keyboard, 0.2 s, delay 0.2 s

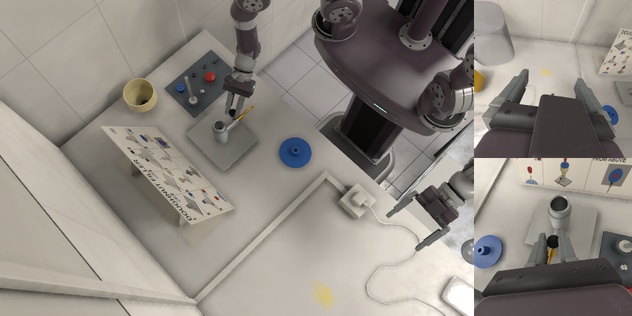R -76 1393 645, -26 71 -65, -93 0 38, 24. L 378 1156 197, -68 53 -51, -59 0 80, 94. Base. Camera 1506, -4 95 32, 100 4 0

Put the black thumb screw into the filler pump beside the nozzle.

R> x24
